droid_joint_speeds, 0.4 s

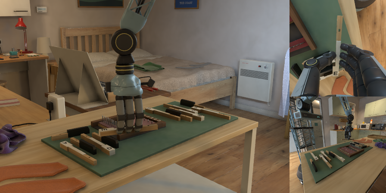R joints -12 60 12 97 -17 27 -101, 679 261 103, -5 4 -100, -71 70 6, 8, tips 0 -16 176, 30 15 178, 0 15 178, -30 15 178. Torso joints 724. Camera 144 1132 473, 46 -85 -26, -88 -47 0

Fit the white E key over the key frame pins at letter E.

[-0.02, -0.04, -0.31, 0.02, 0.69, -0.15, 0.94, 1.00, 0.000, 0.000, 0.000, 0.000, 0.000, 0.000, 0.000, 0.000, 0.000, 0.000, 0.000, 0.000, -0.002]
